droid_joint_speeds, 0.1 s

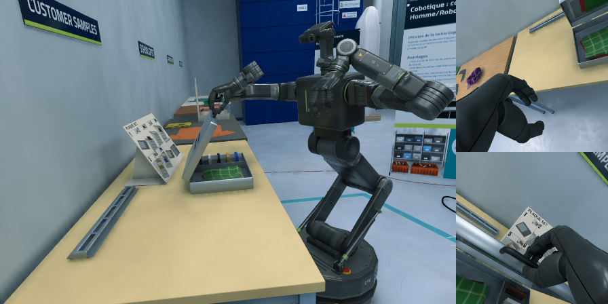R joints 98 22 -73 99 34 -112 83, 578 -111 1099, 32 -16 -93, 83 -43 36, 7, tips 15 34 124, 24 56 125, 6 57 125, -10 41 62, -22 40 56. L joints 86 68 -40 135 83 -106 59, 361 269 1092, 0 0 -100, -100 0 0, 36, tips 15 -22 124, 23 -72 125, 6 -73 125, -10 -40 66, -21 -39 60. Torso joints 249. Base. Camera 1158 974 1245, -48 -84 -26, -86 51 -7

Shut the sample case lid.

[0.17, -0.07, -0.59, 0.54, 0.38, -0.16, 0.92, 0.98, -0.009, 0.002, 0.000, 0.000, 0.000, 0.000, 0.000, 0.000, 0.000, 0.001, 0.001, -0.014, 0.000, 0.000, 0.000, -0.01, 0.01, 0.00, 0.00, 0.00, 0.01, 0.00, 0.63, 0.000, 0.000, 0.000, 0.000, 0.000, 0.000, 0.000, 0.000, 0.000, 0.000, 0.000, 0.000, 0.000, 0.000, 0.000, 0.001, 0.000, 0.000, 0.00]
